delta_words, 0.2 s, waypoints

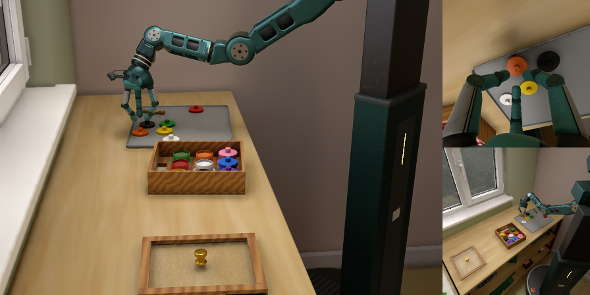R -253 642 1862, 1 100 -1, 75 0 66, 27, tips 0 -22 153, 19 11 152, -19 11 152. Base. Camera 710, 0 37 93, 100 0 0

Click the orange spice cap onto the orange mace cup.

R left 3 down 16 away 2 tipleft 1t500499500i500500500m500500500 B500500500
